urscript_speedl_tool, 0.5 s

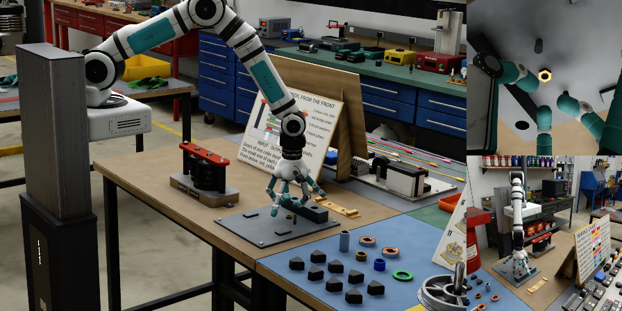R 180 774 1940, 0 100 0, -71 0 71, 29, tips 0 -23 132, 112 -36 129, 13 18 133, -13 18 132, -113 -36 129. Base. Camera 817, 0 31 95, 100 -2 0

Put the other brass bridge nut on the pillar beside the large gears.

speedl(in_tool([-0.001, 0.000, 0.079, 0.00, 0.00, 0.00]), a=5)
rq_move(208)
set_thumb([0.000, 0.000, 0.000])
set_index([0.000, 0.000, 0.000])
set_middle([0.000, 0.000, 0.000])
set_ring([0.000, 0.000, 0.000])
set_little([0.000, 0.000, 0.000])
set_base([0.000, 0.000, 0.000])
